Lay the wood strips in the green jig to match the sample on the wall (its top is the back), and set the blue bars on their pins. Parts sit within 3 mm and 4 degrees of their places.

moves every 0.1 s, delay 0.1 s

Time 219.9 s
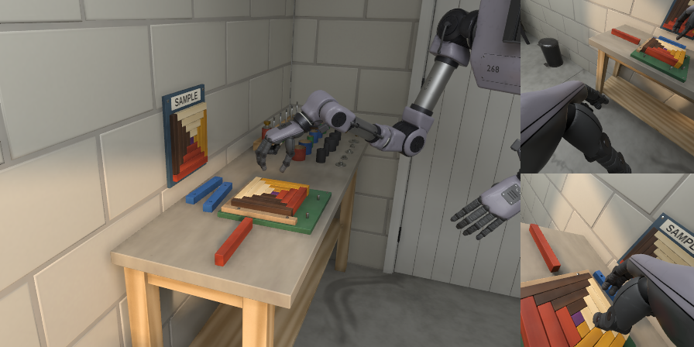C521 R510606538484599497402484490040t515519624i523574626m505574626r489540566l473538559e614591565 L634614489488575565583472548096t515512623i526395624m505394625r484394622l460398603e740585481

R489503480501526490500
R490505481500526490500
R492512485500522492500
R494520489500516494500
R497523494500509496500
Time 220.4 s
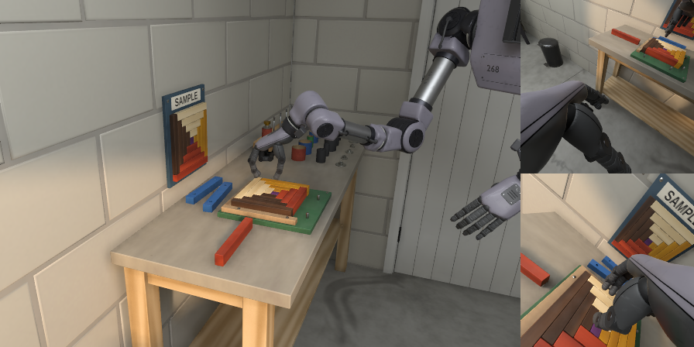C521 R506611530499600500405499530040t515519624i523574626m505574626r489540566l473538559e605583549 L634614489488575565583472548096t515512623i526395624m505394625r484394622l460398603e740585481

R499519497
R500512499
hold
hold
hold
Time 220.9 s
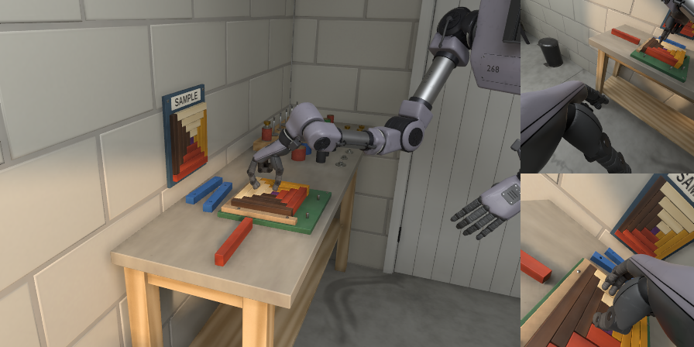C521 R506616530500600500406500533040t515519624i523574626m505574626r489540566l473538559e605582549 L634614489488575565583472548096t515512623i526395624m505394625r484394622l460398603e740585480

hold
B504503500
B512511500
B523521500
B534529500
B542536501
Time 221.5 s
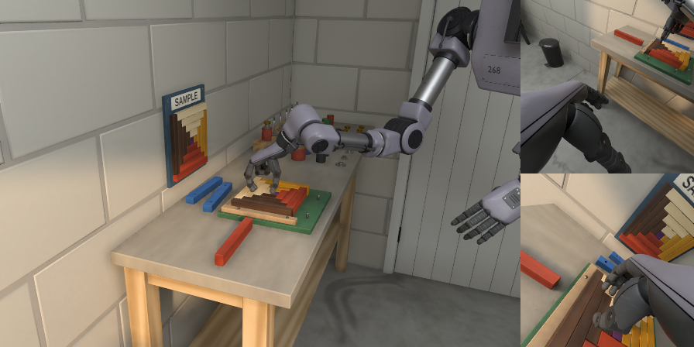C521 R502616520500600500405500533040t515519624i523574626m505574626r489540566l473538559e601583539 L631615479488575565583471548096t515512623i526395624m505394625r484394622l460398603e736585470

B546540501
B547542501
B545540500
B542537500
B534530501
